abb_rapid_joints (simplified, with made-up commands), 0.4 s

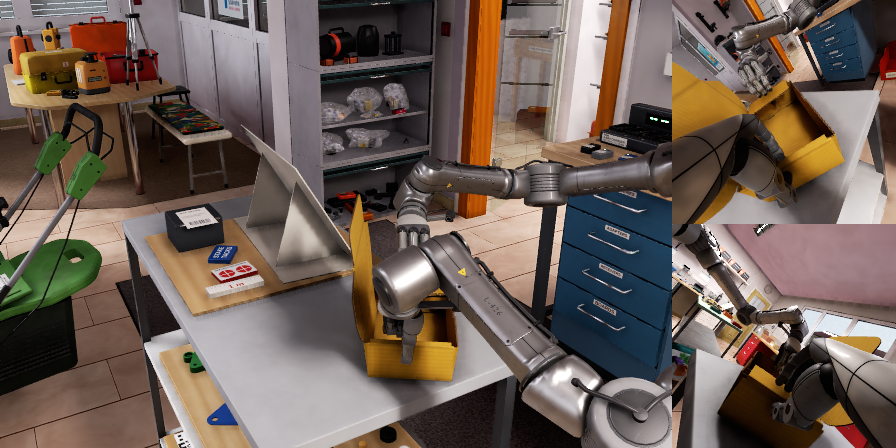R joints 49 49 -33 85 132 -64 -66, 662 -127 79, 0 64 -77, 1 77 64, 24, tips 15 31 134, 25 71 135, 6 71 135, -11 71 131. L joints 57 39 -37 93 88 -79 -33, 677 108 51, 0 -2 -100, -9 100 -2, 1, tips 17 -37 122, 19 -59 122, 7 -49 67, -11 -46 60. Torso joints 661. Base. Camera 664 1046 692, 13 -91 -39, -99 -13 -2
T_ROB_R: MoveAbsJ [49.0,48.6,-33.2,84.6,131.8,-63.6,-66.1], v10, fine, tool0;
T_ROB_R: g_MoveTo 24.1;
T_ROB_R: Set_thumb [15.3,30.6,134.3];
T_ROB_R: Set_index [25.3,70.9,135.2];
T_ROB_R: Set_middle [6.3,70.7,135.4];
T_ROB_R: Set_ring [-11.2,71.3,131.3];
T_ROB_L: MoveAbsJ [56.8,39.5,-37.1,92.6,88.0,-79.2,-32.5], v10, fine, tool0;
T_ROB_L: g_MoveTo 0.8;
T_ROB_L: Set_thumb [17.4,-36.8,122.0];
T_ROB_L: Set_index [19.5,-58.5,122.1];
T_ROB_L: Set_middle [7.0,-48.9,67.0];
T_ROB_L: Set_ring [-10.9,-46.5,59.7];
Set_torso [660.7];
Set_base [0.0,0.0,0.0];

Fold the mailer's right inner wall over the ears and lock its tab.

T_ROB_R: MoveAbsJ [55.2,50.5,-42.3,89.5,123.2,-59.6,-57.0], v100, fine, tool0;
T_ROB_R: Set_thumb [15.4,30.4,134.4];
T_ROB_R: Set_index [24.4,70.9,135.7];
T_ROB_R: Set_middle [6.3,71.5,135.4];
T_ROB_R: Set_ring [-11.3,71.8,131.3];
T_ROB_L: MoveAbsJ [56.7,39.4,-37.2,92.6,88.0,-79.1,-32.5], v10, fine, tool0;
T_ROB_L: g_MoveTo 0.0;
T_ROB_L: Set_thumb [16.4,-48.7,117.9];
T_ROB_L: Set_index [21.5,-47.5,115.8];
T_ROB_L: Set_middle [7.0,-49.3,66.9];
T_ROB_L: Set_ring [-10.9,-46.4,59.7];
Set_torso [661.7];
Set_base [0.1,0.0,0.0];
